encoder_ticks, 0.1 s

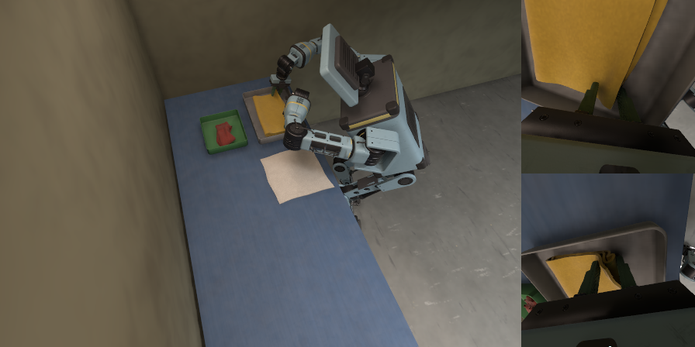R joints 120 57 -87 107 -98 77 -63, 558 -280 834, 24 11 -96, -89 -37 -26, 30. L joints 131 3 -99 100 83 -88 32, 456 -44 826, 23 11 -97, -88 -39 -26, 35. Torso joints 306. Base. Camera 383 1168 2179, 11 -54 -83, -99 -15 -4
3417,2699,1061,3262,930,2928,1335,30,3536,2078,920,3187,2993,1044,2408,35,306,0,0,2048

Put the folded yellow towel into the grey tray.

3417,2711,1063,3276,931,2930,1337,44,3537,2072,923,3193,2995,1040,2419,44,306,0,0,2048
